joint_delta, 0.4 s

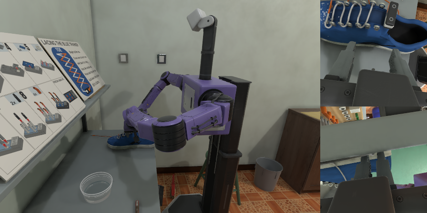R joints 105 73 30 106 4 -61 69, 359 -228 18, -11 88 -46, -99 -12 0, 14. L joints 88 43 79 115 -69 -51 -10, 425 -13 113, 0 -62 -79, -100 -1 0, 60. Torso joints 737. Base. Camera 379 862 567, -11 -94 -31, -99 10 2

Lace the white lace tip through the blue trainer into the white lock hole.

R500501500499500499499486 B500500500
